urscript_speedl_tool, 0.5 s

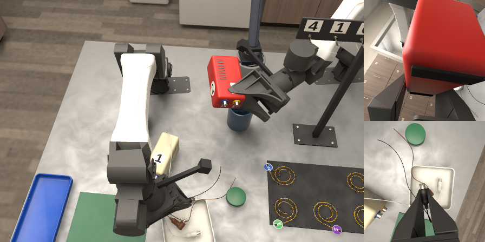R 3 756 294, 37 93 0, 40 -16 -90, 12. L 104 626 503, -78 -7 -62, -18 98 12, 50. Camera 850, -1 82 57, 100 1 0

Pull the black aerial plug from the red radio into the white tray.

speedl(in_tool([0.000, 0.000, 0.000, 0.00, 0.00, 0.00]), a=5) # right
rq_move(232) # right
speedl(in_tool([0.004, -0.008, 0.007, 0.11, 0.02, -0.22]), a=5) # left
rq_move(120) # left
